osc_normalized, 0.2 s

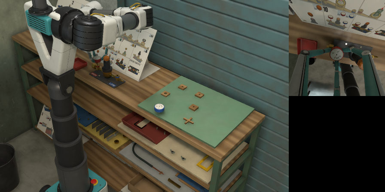R 430 219 946, 0 0 -100, -35 -94 0, 44, tips 0 -29 199, 24 14 199, -25 14 199. Base. Camera -761 -1120 1971, 62 52 -59, 64 -77 1

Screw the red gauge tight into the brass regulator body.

[0.000, 0.000, 0.000, 0.000, 0.000, 0.000, 0.67, 0.000, 0.000, 0.000, 0.000, 0.000, 0.000, 0.000, 0.000, 0.000, 0.000, 0.000, 0.000]
